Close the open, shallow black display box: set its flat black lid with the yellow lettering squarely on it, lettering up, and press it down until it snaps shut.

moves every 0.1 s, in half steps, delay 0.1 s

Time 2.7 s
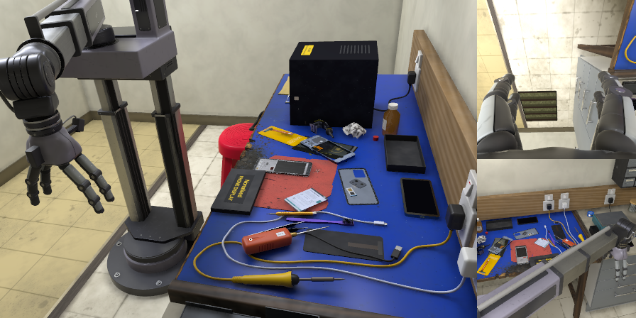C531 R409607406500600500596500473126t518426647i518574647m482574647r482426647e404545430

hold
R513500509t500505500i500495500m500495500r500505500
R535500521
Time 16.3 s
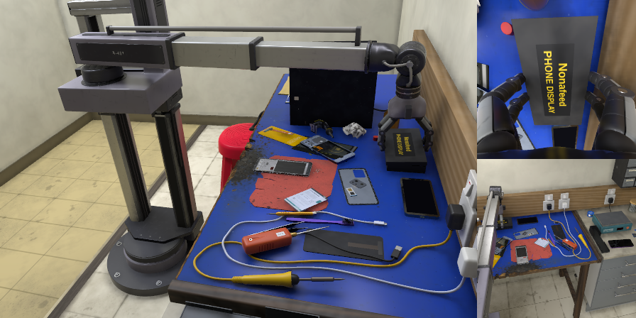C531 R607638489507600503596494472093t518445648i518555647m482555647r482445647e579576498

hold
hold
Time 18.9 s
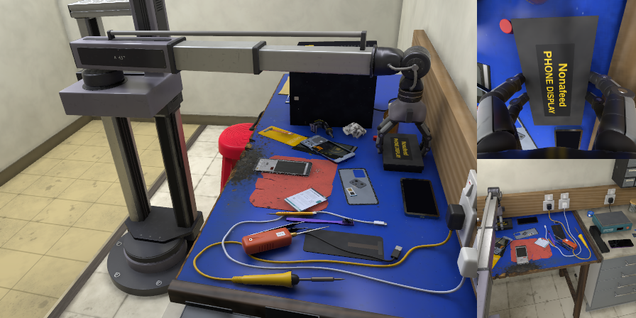C531 R605641490499600500596501472093t518445648i518555647m482555646r482445647e583580499

hold
R500502500
R500496500
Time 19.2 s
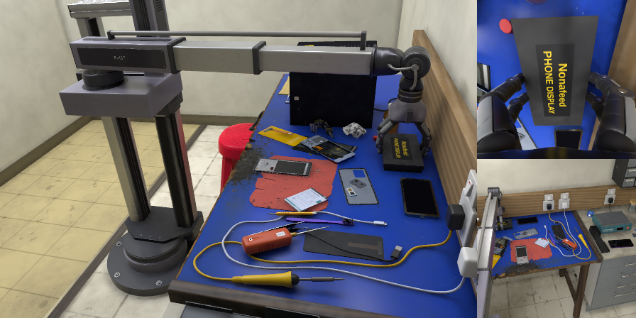C531 R605641490499600500596501472093t518445647i518554647m482555646r482445647e583580499

R500488500e499486501
R500486500e499484501
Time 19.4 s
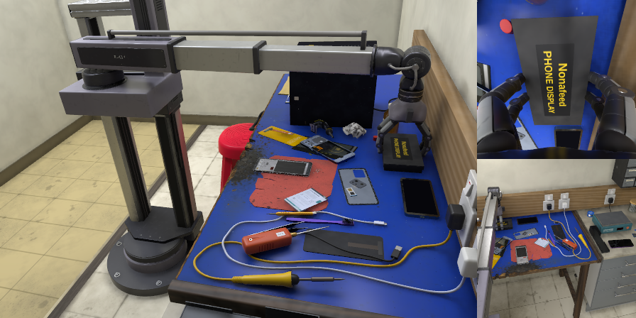C531 R605641490498600500596502472093t518445647i518554647m482554647r482445647e583579499

hold
hold
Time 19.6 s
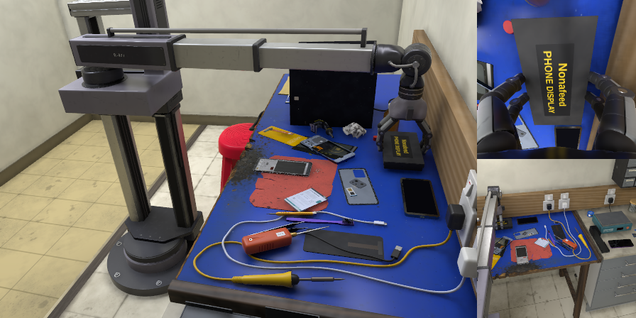C531 R605639490498600500596502472093t518445647i518554647m482554647r482445647e583578499

hold
hold
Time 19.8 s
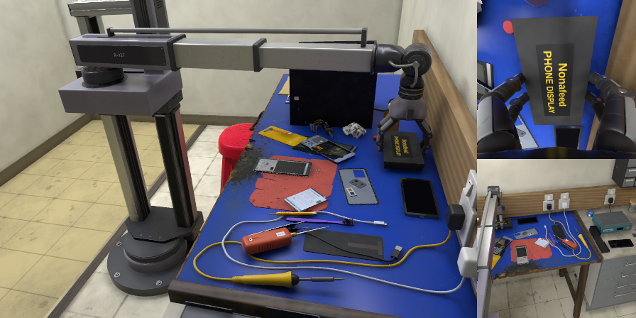C531 R605639490498600500596502472093t518445647i518554647m482554647r482445647e583578499

hold
R500504500
R500510500e499510501
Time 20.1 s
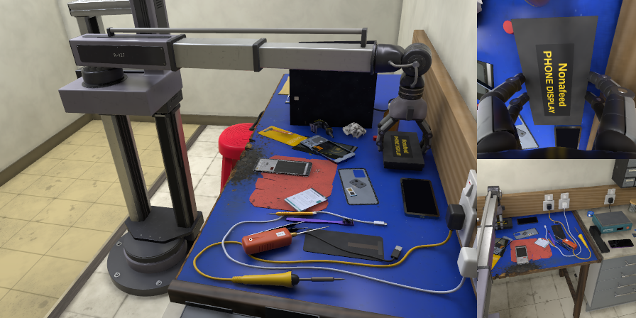C531 R605640490498600500596502472093t518445647i518554647m482554647r482445647e583578499

R500512500e499512501
hold
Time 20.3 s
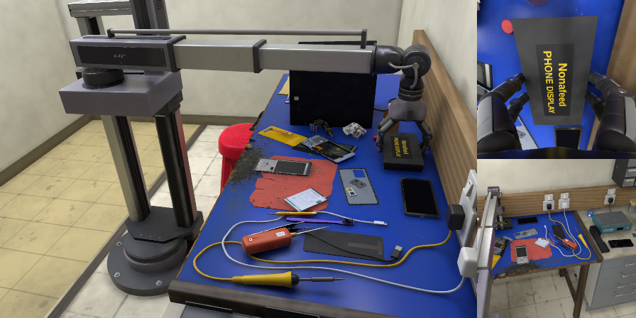C531 R605641490498600501596502472093t518445647i518554647m482554647r482445647e583579499

hold
hold
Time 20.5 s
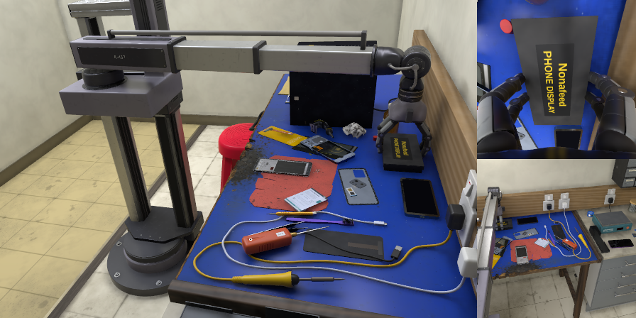C531 R605641490498600500596502472095t518444648i518555647m482555647r482444647e583580499

Rt500522501i500461496m500461496r500540496
Rt500510501i500482501m500482501r500518501
Rt500499500i500500501m500500501r500500501
Ri500501500m500501500r500499500
R500502500t500499500i500501500m500501500r500499500
Rt500498500i500501500m500501500r500499500
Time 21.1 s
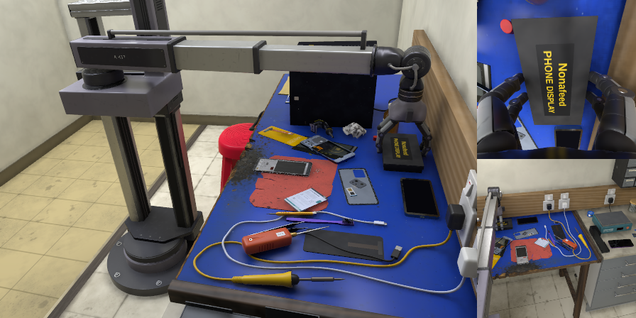C531 R605641490498600500596502472098t518443647i518557647m482557647r482442647e583580499

Rt500497500i500503500m500503500r500497500
Rt500495500i500507500m500506500r500494500
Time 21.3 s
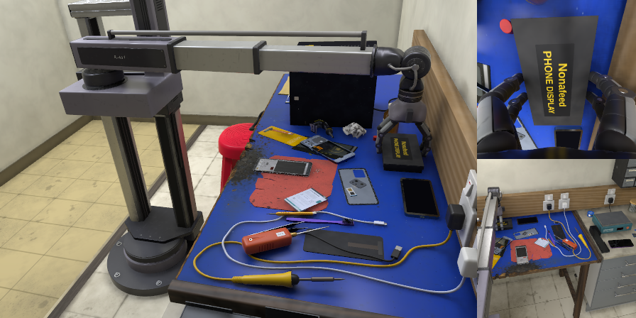C531 R605641490498600500596502472101t518441648i518558647m482558647r482442647e583580499

Rt500496499i500505500m500505500r500496500
hold
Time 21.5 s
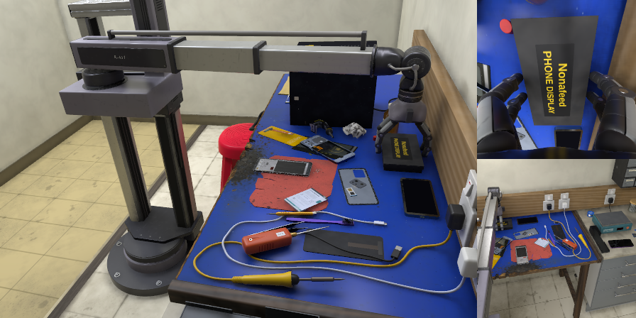C531 R605641490498600501596502472108t518438647i518562647m482562647r482438647e583580499

hold
hold
hold
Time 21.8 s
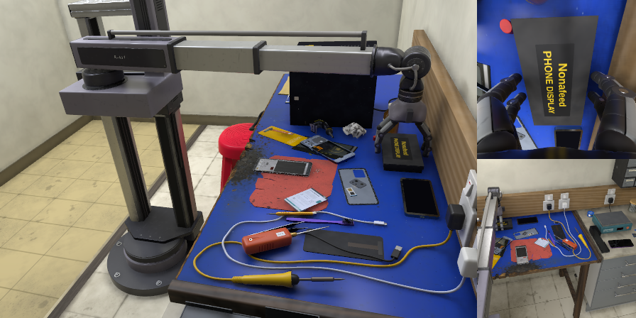C531 R605641490498600501596502472109t518437647i518563647m482563647r482438647e583580499

R500494500e499494501
R500480500e499480501
R500462500e499464501
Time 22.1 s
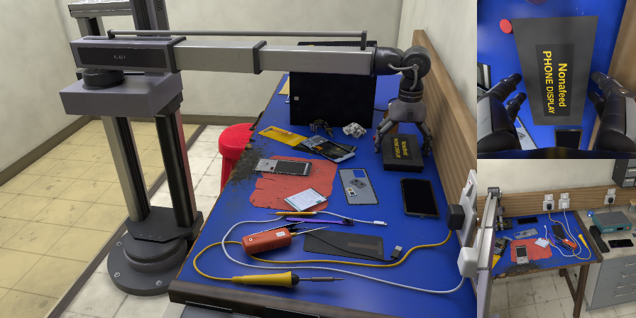C531 R605641490498600501596502472109t518437647i518563647m482563647r482438647e583578499

R500448500e499456501
R500442500e500454500
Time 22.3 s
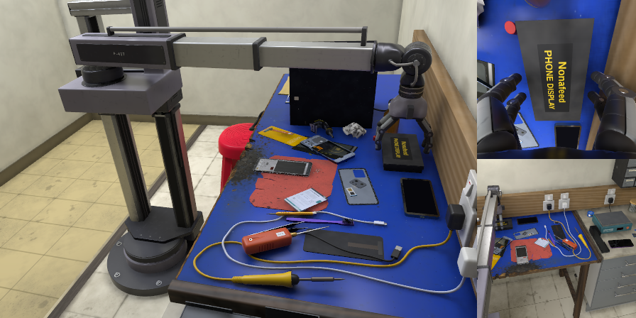C531 R605636490498600500596502472109t518437647i518563647m482563647r482438647e583573499

R500442500e500456500
R500442500e499456501
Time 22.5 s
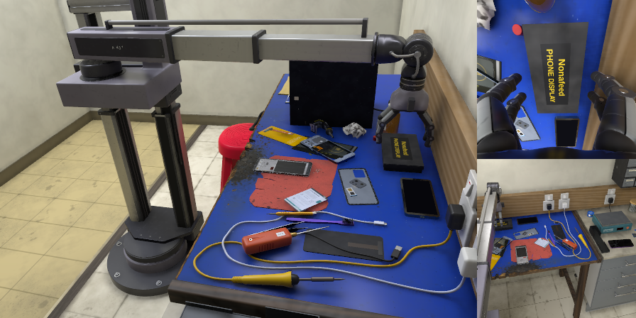C531 R605631490498600501596502472109t518437647i518563647m482563647r482438647e583568499

R500444500e499454501
R500454500e499454501
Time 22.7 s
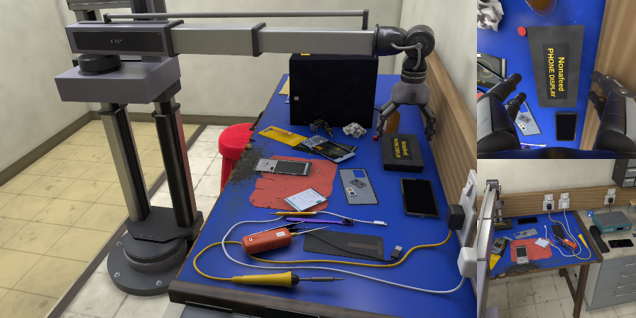C531 R605626490498600501596502472109t518437647i518563647m482563647r482438647e583563499

R500474500e499474501
hold
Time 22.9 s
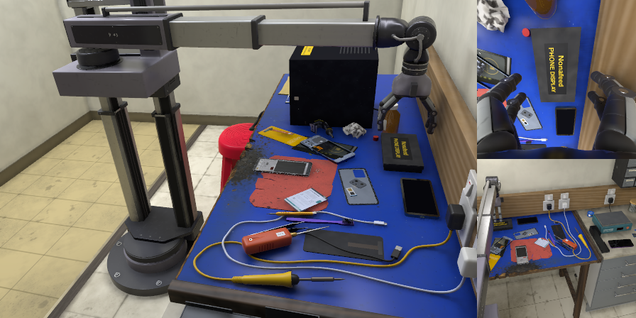C531 R605621490498600500596502472109t518437647i518563647m482563647r482438647e583560499

hold
hold
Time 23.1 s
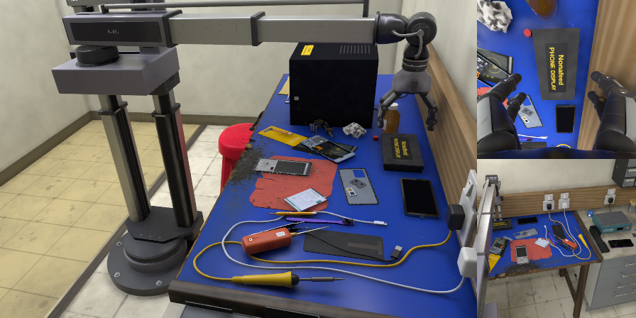C531 R605621490498600500596502472109t518437647i518563647m482563647r482438647e583560499

hold
hold
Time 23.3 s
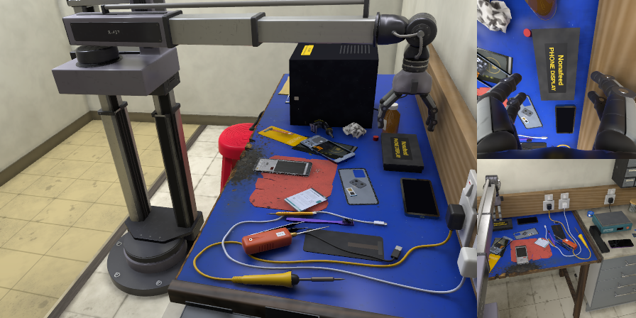C531 R605621490498600500596502472109t518437647i518563647m482563647r482438647e583560499

hold
hold
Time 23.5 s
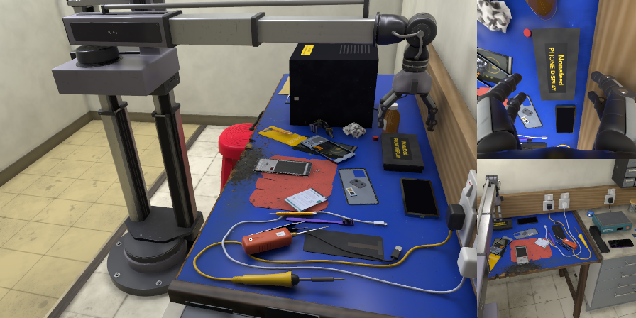C531 R605621490498600500596502472109t518437647i518563647m482563647r482438647e583560499

hold
hold
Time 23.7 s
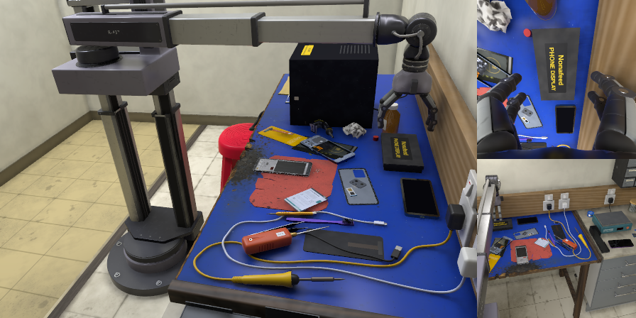C531 R605621490498600500596502472109t518437647i518563647m482563647r482438647e583560499

hold
hold
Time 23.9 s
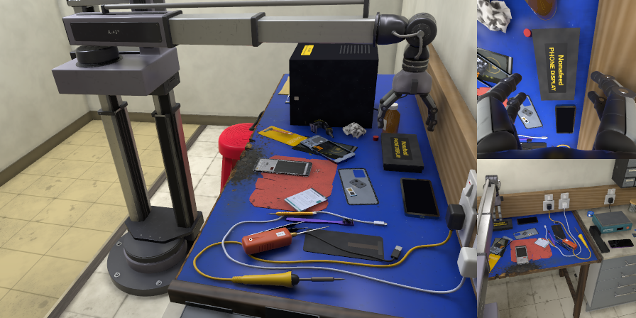C531 R605621490498600500596502472109t518437647i518563647m482563647r482438647e583560499

done
